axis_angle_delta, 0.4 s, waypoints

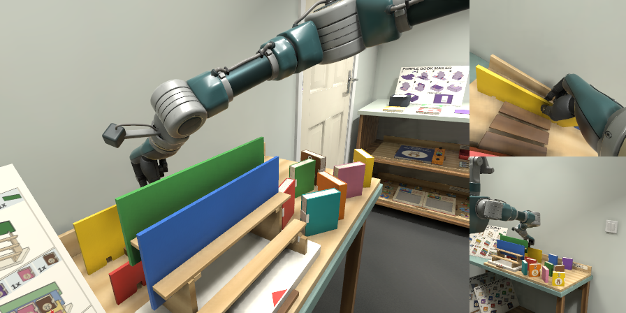R 675 66 120, 9 0 -100, 99 -11 9, 0, tips 15 37 125, 16 54 126, 6 43 74, -10 41 66, -21 39 60. Base. Camera 219 344 373, 59 -74 -34, -79 -61 -5

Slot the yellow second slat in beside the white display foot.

position: 0.0 0.0 0.6; thumb: 0.1 1.1 -0.4; index: 0.2 -1.2 -0.5; middle: 0.1 0.0 -0.5; ring: 0.0 0.0 -0.5; little: 0.1 0.0 -0.3
base: 0.0 0.0 0.0
